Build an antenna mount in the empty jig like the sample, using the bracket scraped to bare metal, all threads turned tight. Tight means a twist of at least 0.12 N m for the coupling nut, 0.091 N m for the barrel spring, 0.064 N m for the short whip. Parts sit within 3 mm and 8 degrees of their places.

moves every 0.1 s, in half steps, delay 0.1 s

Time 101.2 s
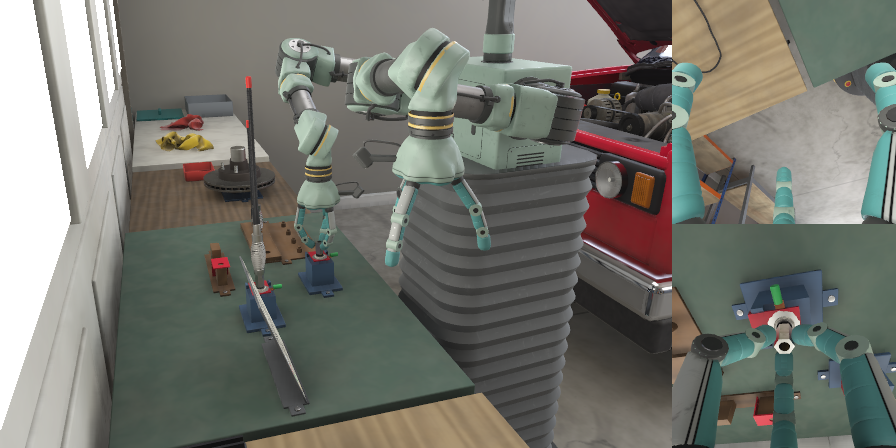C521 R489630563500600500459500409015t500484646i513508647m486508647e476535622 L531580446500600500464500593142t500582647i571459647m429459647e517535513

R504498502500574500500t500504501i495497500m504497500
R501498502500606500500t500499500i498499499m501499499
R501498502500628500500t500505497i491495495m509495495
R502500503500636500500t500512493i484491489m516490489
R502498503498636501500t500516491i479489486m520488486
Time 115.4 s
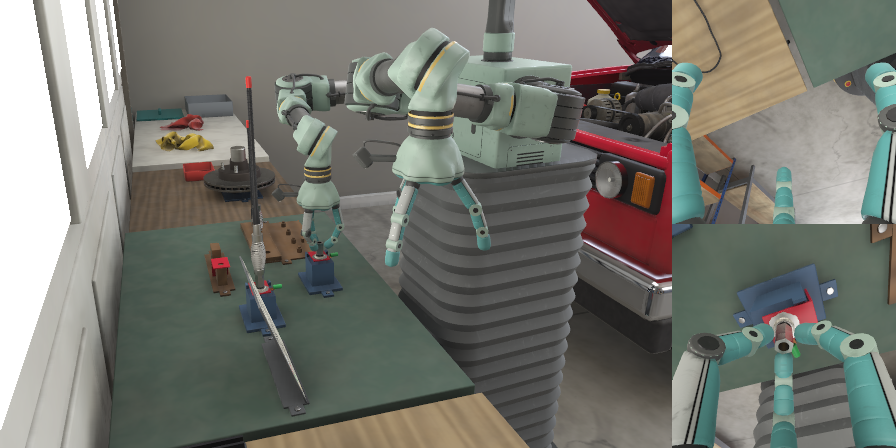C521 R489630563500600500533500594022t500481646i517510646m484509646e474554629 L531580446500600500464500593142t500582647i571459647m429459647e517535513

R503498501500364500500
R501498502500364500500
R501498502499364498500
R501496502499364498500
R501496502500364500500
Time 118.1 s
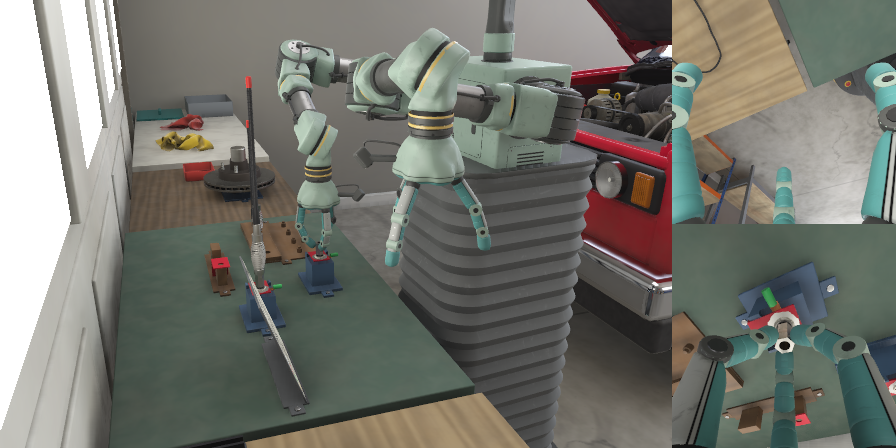C521 R489630563500600500435500424014t500486647i513508647m487508647e476536623 L531580446500600500464500593142t500582647i571459647m429459647e517535513

R501498502500636500500t500511494i484491490m516490490
R501498502501636502500t500512494i483491490m517489489
R504496502501636502500t500514492i482490488m519489487
R504496502500636500500
R501496502498636501500
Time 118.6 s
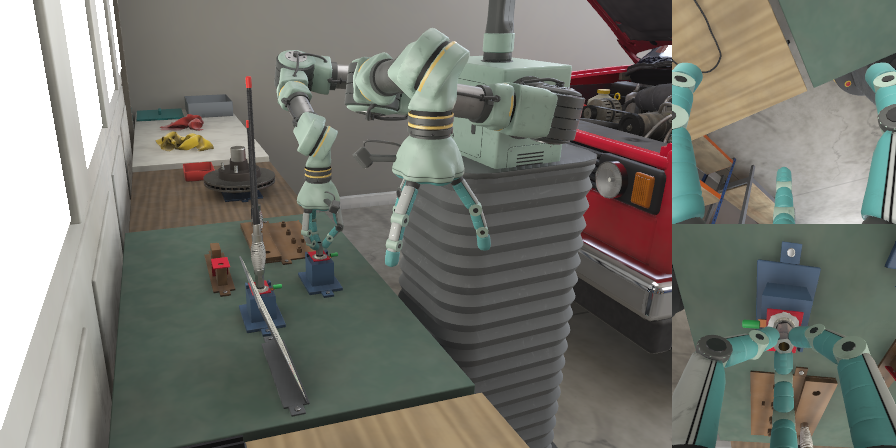C521 R489630563500600501402500521011t500487646i512507646m488506646e474542625 L531580446500600500464500593142t500582647i571459647m429459647e517535513

R501498502500636500500
R501498502501636502500
R504498502500636500500
R504496502500636500500e499544513 Le499504498
R502496503500636500500
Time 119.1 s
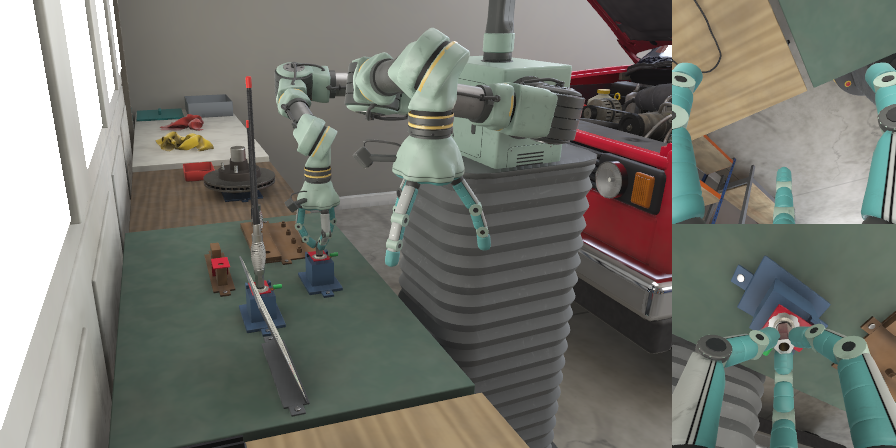C521 R489630563501600500484500599010t500487645i511507646m488506646e474552629 L531580446500600500464500593142t500582647i571459647m429459647e517535513

R501498502501636502500
R503498501501636502500
R503498501500636500500
R501498502500636500500
R502498503500636500500
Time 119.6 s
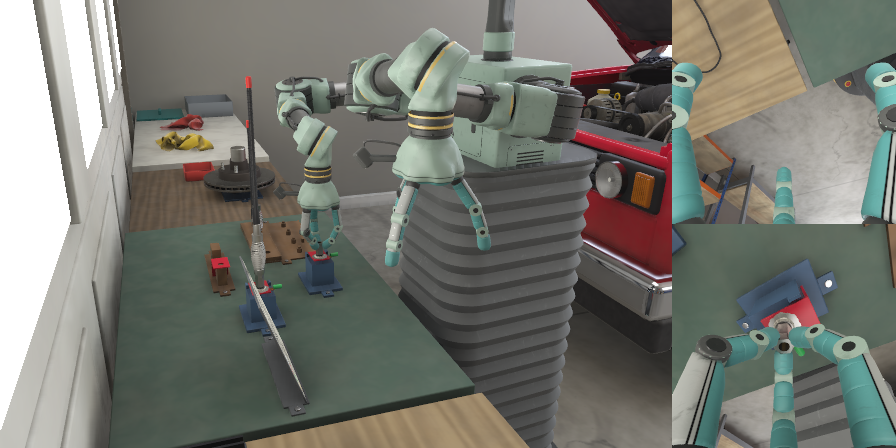C521 R489630563501600500580500560010t500487645i511507646m488506646e474561631 L531580446500600500464500593142t500582647i571459647m429459647e517536513

R502498503500636500500
R504496502500636500500
R503496501500636500500
R503496501501636502500
R503498501500636500500
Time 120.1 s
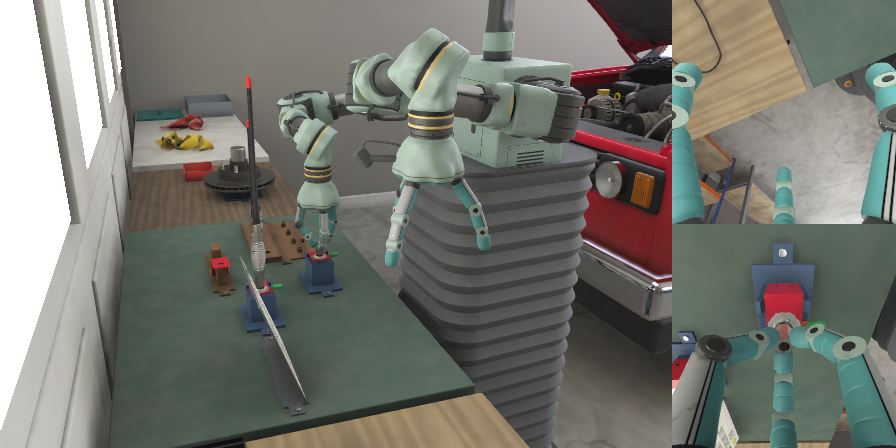C521 R489630563500600499590499457010t500487645i511507646m488506646e475571632 L531580446500600500464500593142t500582647i571459647m429459647e517536513

R503498501500636500500
R501498502500636500500
R501496502500636500500
R503496501500636500500
R503496501500610500500
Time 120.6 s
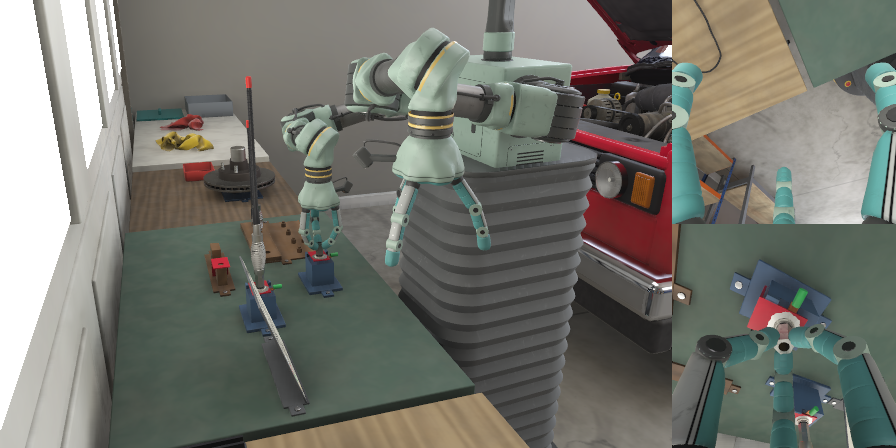C521 R489630563500600500514500401010t500487645i511507645m488506646e478579632 L531580446500600500464500593142t500582647i571459647m429459647e517536513

R503498501500564500500
Rt500513493i483489489m519491488
hold
hold
R501496502500496500500t500510495i487492492m515493491
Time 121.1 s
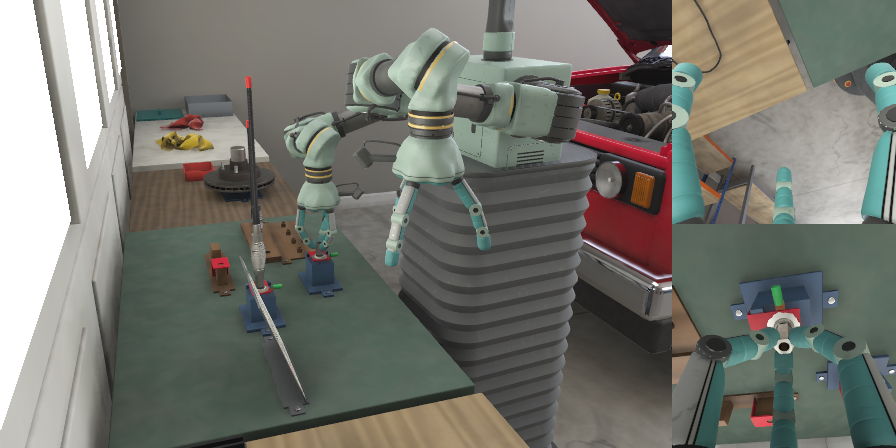C521 R489630563500600500464500407010t500487645i512507646m488506646e479584631 L531580446500600500464500593142t500582647i571459647m429459647e517536513

R501496502500490500500t500503499i495497498m505497498
R502496503500478500500t500499500i501500500m499500500
R504496502500462500500t500498500i502501500m498501500
R503498501500428500500t500497500i503501500m498502500
R501498502500396500500
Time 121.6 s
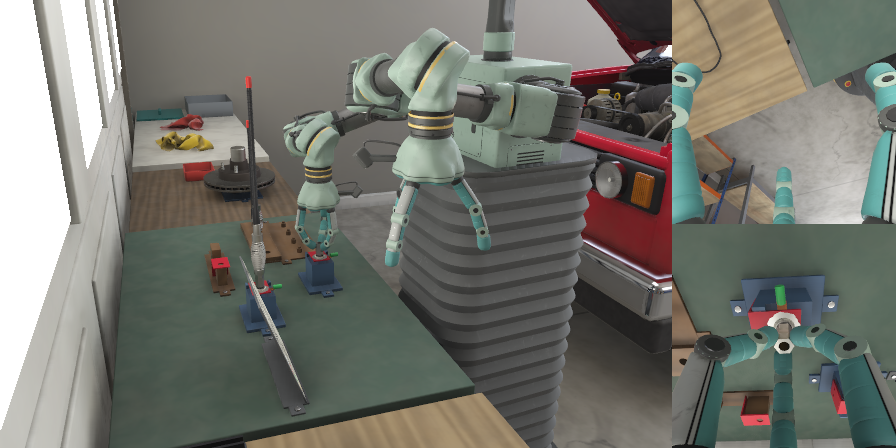C521 R489630563500600500482500402015t500485646i513508646m486507646e478581632 L531580446500600500464500593142t500582647i571459647m429459647e517536513

R501498502500376500500
R502496503500370500500
R502498503500368500500t500500499e490464499
R501498502500368500500
R503498501500368500500t500499500i501501500m499501500
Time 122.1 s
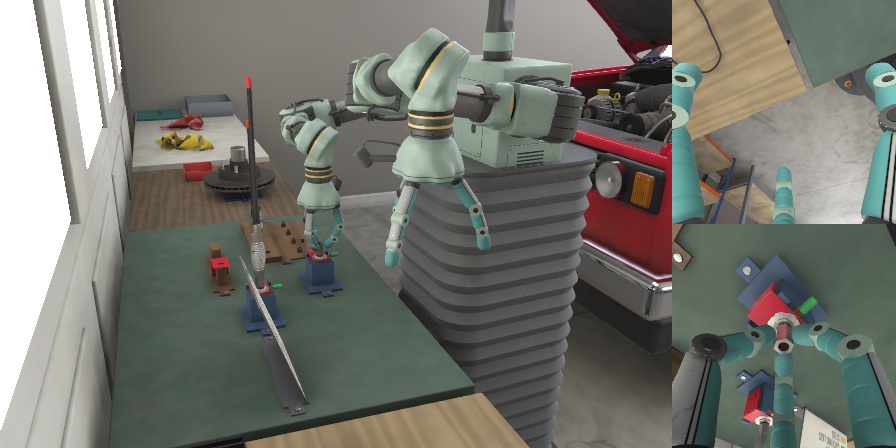C521 R489630563500600500565500424018t500483646i515508646m485508646e476573632 L531580446500600500464500593142t500582647i571459647m429459647e517536513

R501496502500370500500
R501496502500370500500t500498501m498501500
R501498502500370500500i501501500
R503498501500368500500
R503498501499368498500
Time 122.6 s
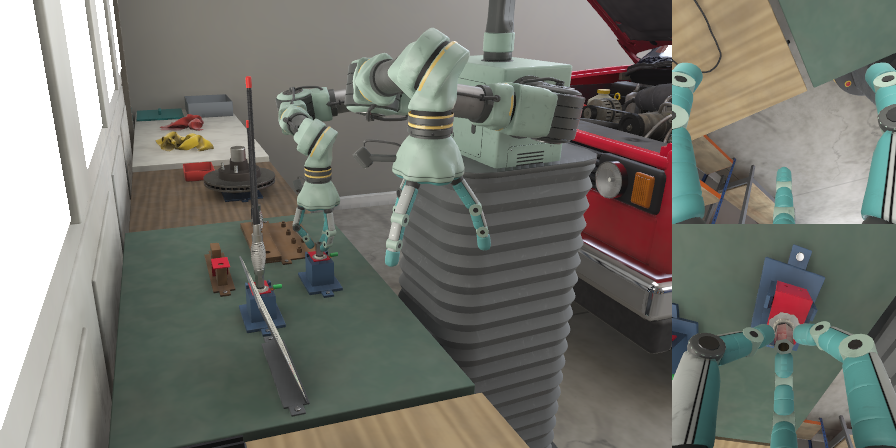C521 R489630563500600500598500518021t500481646i516509646m484509646e474564631 L531580446500600500464500593142t500582647i571459647m429459647e517536513

R503496501499368498500
R502496503500370500500
R502496503500368500500
R501498502500368500500
R501498502500368500500
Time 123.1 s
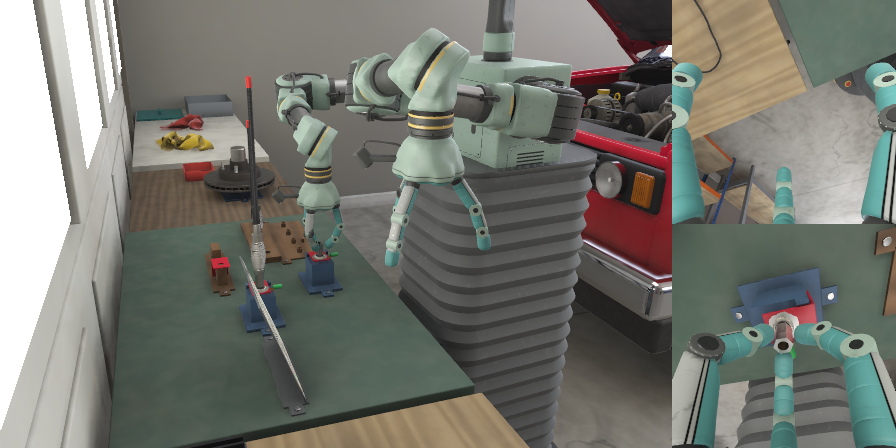C521 R489630563500600501522499598022t500481646i517510646m483509646e474553629 L531580446500600500464500593142t500582647i571459647m429459647e517536513

R503498501500370500500
R503498501500370500500
R503498501499368498500
R501498502499368498500
R501496502499368498500
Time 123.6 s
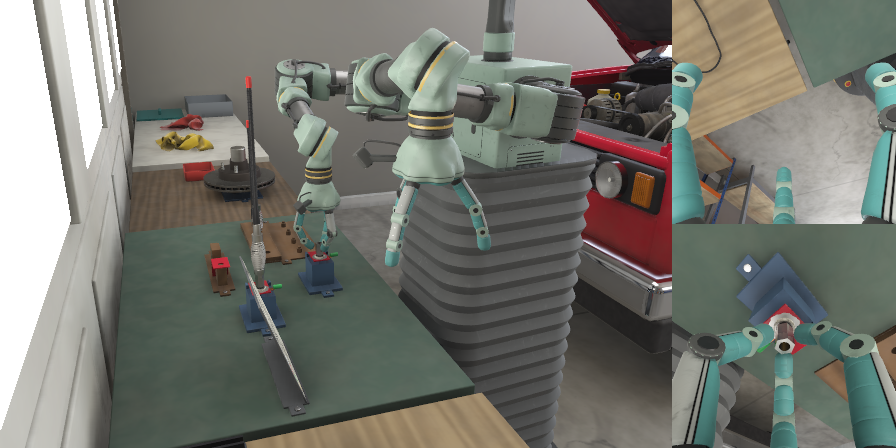C521 R489630563500600501426500568022t500481646i517510646m483509646e474545626 L531580446500600500464500593142t500582647i571459647m429459647e517536513

R502496503500368500500
R502496503498376501500
R501498502498416501500
R503498501500460500500
hold
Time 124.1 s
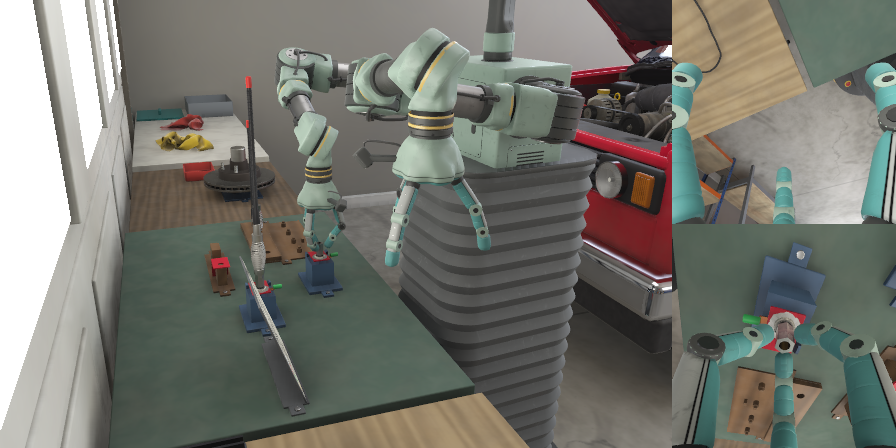C521 R489630563500600500401500486022t500481646i517510646m483509646e475540624 L531580446500600500464500593142t500582647i571459647m429459647e517536513

hold
hold
R501498502500504500500t500504500i497498500m504498500
R501498502500510500500
R502498503500522500500i497498500m504498500
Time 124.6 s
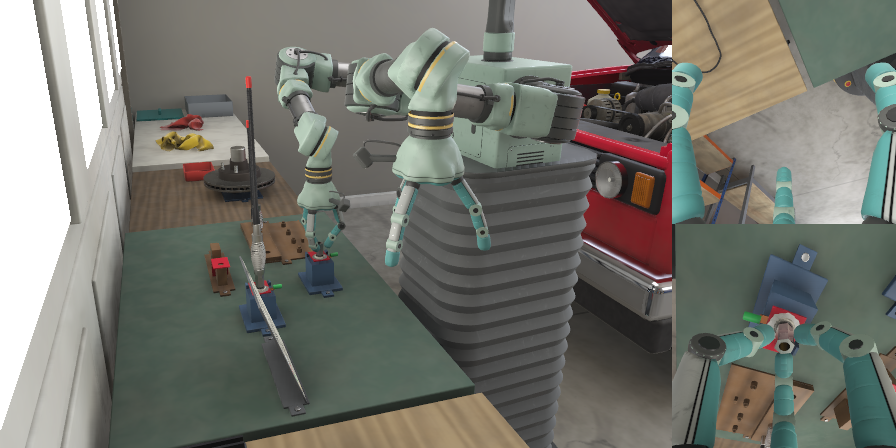C521 R489630563500600500401500485019t500483646i516509646m484509647e475540624 L531580446500600500464500593142t500582647i571459647m429459647e517536513

R502498503500540500500t500504500i496498500m504498500
R504498502500572500500t500504500i496498500m504498500
R503498501500602500500t500502499i496498498m504497498
R501498502500620500500t500508496i489494493m511493493
R501498502500626500500t500513492i482490488m518488487
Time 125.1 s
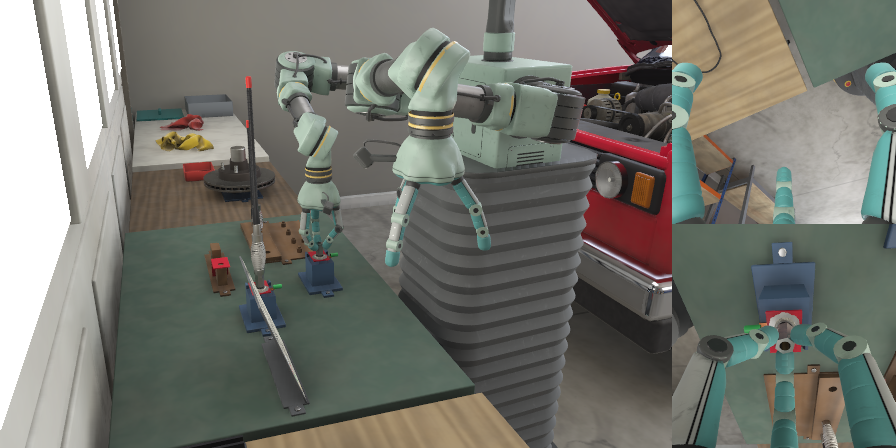C521 R489630563500600501411500545013t500486646i513507646m488508647e474544626 L531580446500600500464500593142t500582647i571459647m429459647e517536513

R501498502500626500500t500515492i480490488m519488487
R501496502499628503500i481491488m518489488
R502496503501628502500
R502496503500624500500m517488488
R502496503500598500500
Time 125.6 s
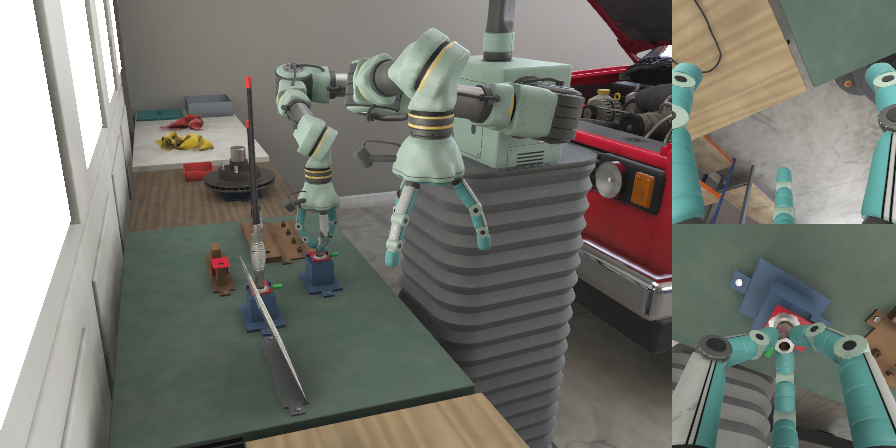C521 R489630563500600501481500598011t500487646i513506646m489508646e474549628 L531580446500600500464500593142t500582647i571459647m429459647e517536513

R502496503500570500500
R502496503500552500500
R501496502500544500500
R502498503500490500500i479494488m515487489
hold
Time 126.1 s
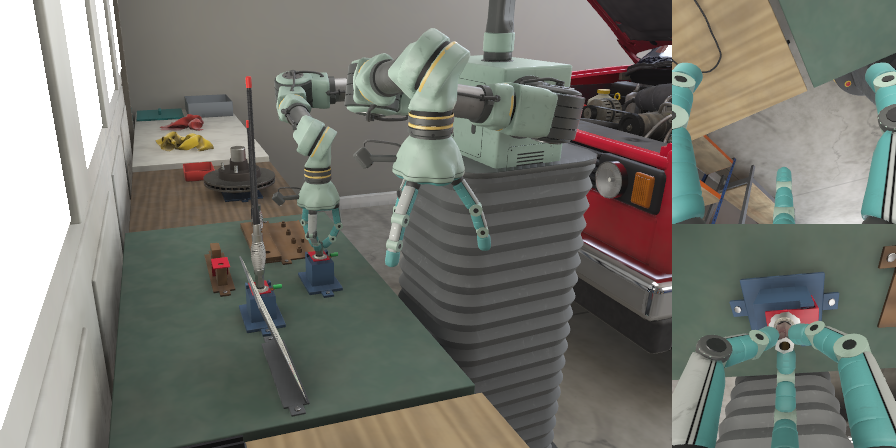C521 R489630563501600500528500596011t500486646i514505646m490508646e474554629 L531580445500600500464500593142t500582647i571459647m429459647e517536513

hold
hold
hold
R502498503500530500500
R502496503500556500500
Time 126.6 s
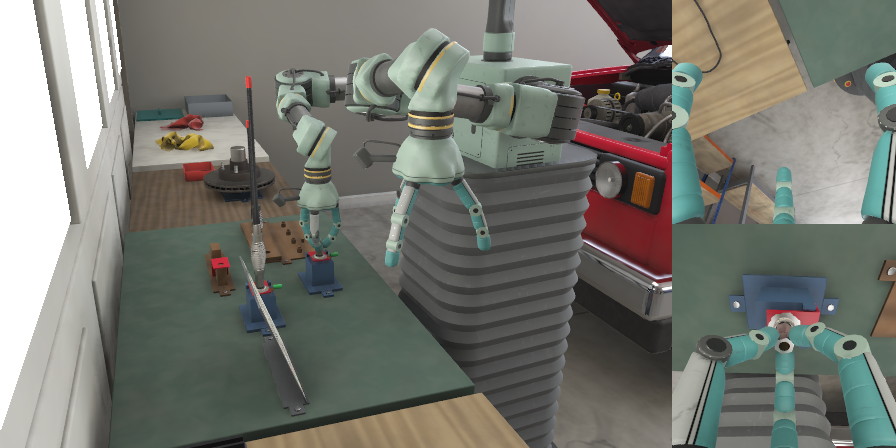C521 R489630563501600500523500597011t500486646i513506646m490507646e474553629 L531580445500600500464500593142t500582647i571459647m429459647e517536513

R502498503500552500500m515486489
R502498503500528500500
hold
Ri478496488m513484489
hold
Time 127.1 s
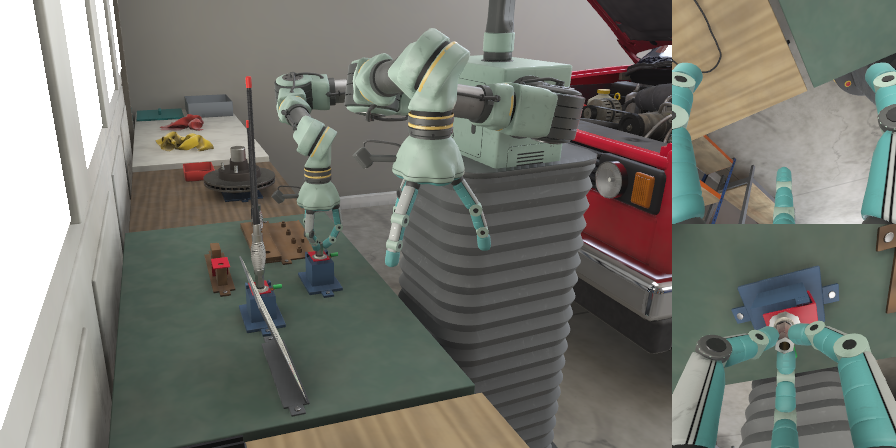C521 R489630563501600500545500589011t500486646i514505646m490508646e474555630 L531580445500600500464500593142t500582647i571459647m429459647e517536513

Rt500511494i483497491m511490492
Rt500504498i494499498m504496498
Rt500499500i501500500m500501500
Rt500498500i502501500m498501500
Rt500497500i502502500m497501500
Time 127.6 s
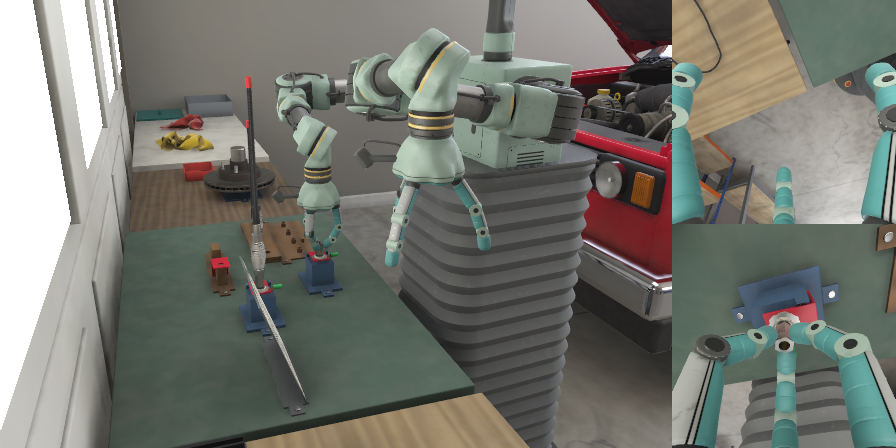C521 R489630563501600500545500589015t500484646i516505646m489509646e474555630 L531580446500600500464500593142t500582647i571459647m429459647e517536513

R501498502
hold
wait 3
R503494501
R503486501501500502500i500501500m498500500
R501476502t500499500i500502500m497500500
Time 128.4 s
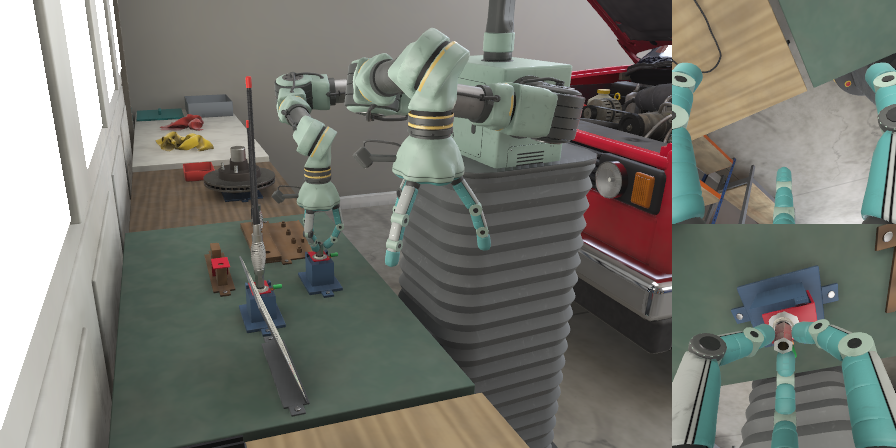C521 R489630563501600500545500589019t500482646i517507646m487510646e474555630 L531580446500600500464500593142t500582647i571459647m429459647e517536513

R501470502
R502470503
R504480502
Ri500501500
hold
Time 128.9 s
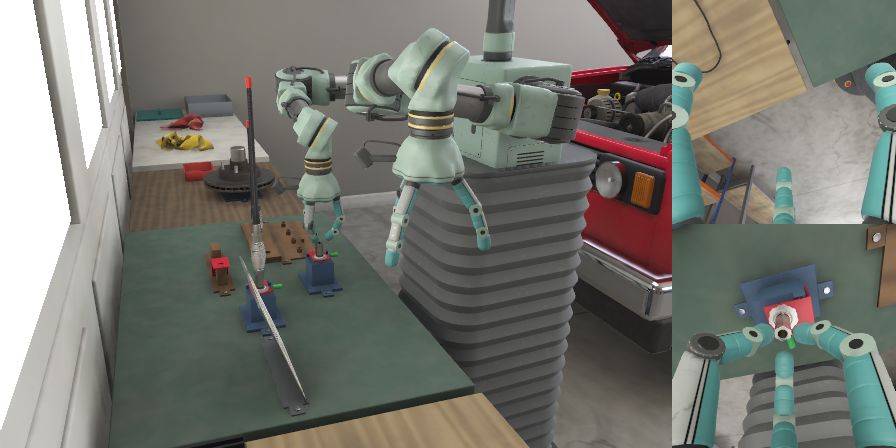C521 R489625563500600500545499589022t500481646i517509646m484510646e473551630 L531580446500600500464500593142t500582647i571459647m429459647e517536513

Rm499500501
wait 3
R492492514498494501500t500494501i505503501m495503500
R481490533498486501500
R461488562498474501500t500495500
R446492586500464500500i502501500m498501500
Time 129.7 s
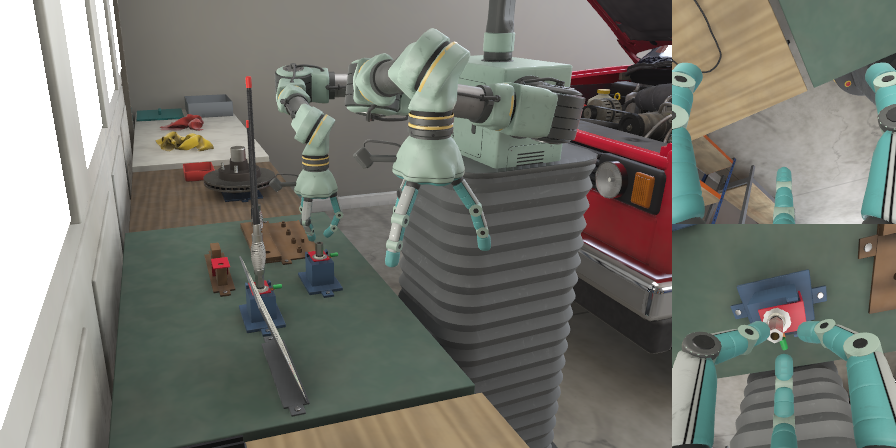C521 R486624568500600500538500593033t500476647i521512647m479512647e473550636 L531580445500600500464500593142t500582647i571459647m429459647e517536513

R433494607500456500500
R426494615500452500500
R424496619500450500500
R423494618500450500500
R423494618501450502500
